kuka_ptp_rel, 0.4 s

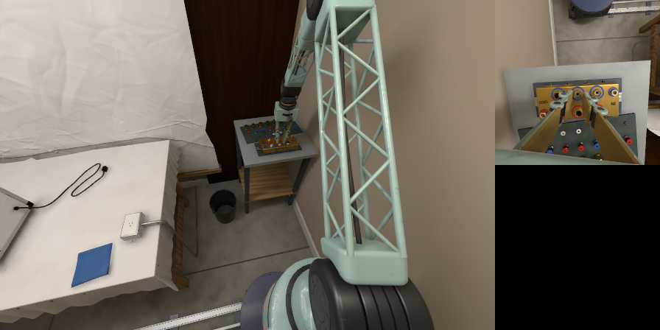R joints 13 54 94 0 32 -1, 849 -188 93, 0 0 -100, 20 98 0, 27. Torso joints 254. Camera 55 194 859, 63 -13 -77, -20 -98 0

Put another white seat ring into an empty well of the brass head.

PTP_REL {A1 -0.90, A2 4.30, A3 -12.99, A4 0.03, A5 8.69, A6 0.86}
